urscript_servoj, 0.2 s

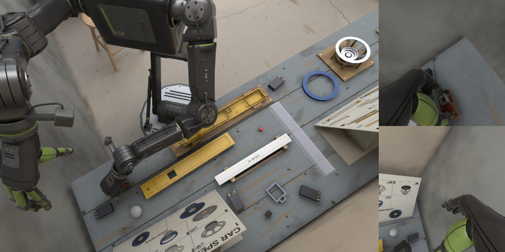R joints 113 -10 -70 36 64 -92 43, 610 59 463, 0 0 -100, 100 0 0, 96, tips 15 -12 123, 21 106 124, 4 106 125, -13 107 122, -28 104 102. L joints 46 14 -50 77 37 -64 7, 572 18 29, 0 2 -100, -80 60 1, 20, tips 15 -20 124, 16 -67 125, 6 -44 68, -10 -40 60, -21 -40 54. Torso joints 457. Base. Camera 613 392 951, -34 -17 -93, -26 96 -8
servoj([1.9766, -0.1796, -1.2140, 0.6238, 1.1087, -1.6032, 0.7528]) # right
rq_move(0) # right
set_thumb([0.015, -0.012, 0.123]) # right
set_index([0.021, 0.106, 0.124]) # right
set_middle([0.004, 0.106, 0.125]) # right
set_ring([-0.013, 0.107, 0.122]) # right
set_little([-0.028, 0.104, 0.102]) # right
servoj([0.8060, 0.2391, -0.8776, 1.3510, 0.6413, -1.1191, 0.1225]) # left
rq_move(202) # left
set_thumb([0.015, -0.020, 0.124]) # left
set_index([0.016, -0.067, 0.125]) # left
set_middle([0.006, -0.044, 0.068]) # left
set_ring([-0.010, -0.040, 0.060]) # left
set_little([-0.021, -0.040, 0.054]) # left
set_torso([0.457])
set_base([0.000, 0.000, 0.0000])

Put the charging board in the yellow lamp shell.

servoj([0.8263, 0.2455, -0.8686, 1.3826, 0.6526, -1.1624, 0.1336]) # left
rq_move(241) # left
set_thumb([0.016, -0.035, 0.122]) # left
set_index([0.017, -0.053, 0.121]) # left
set_middle([0.006, -0.044, 0.065]) # left
set_ring([-0.010, -0.040, 0.059]) # left
set_little([-0.021, -0.040, 0.053]) # left
set_base([0.000, 0.000, -0.0001])
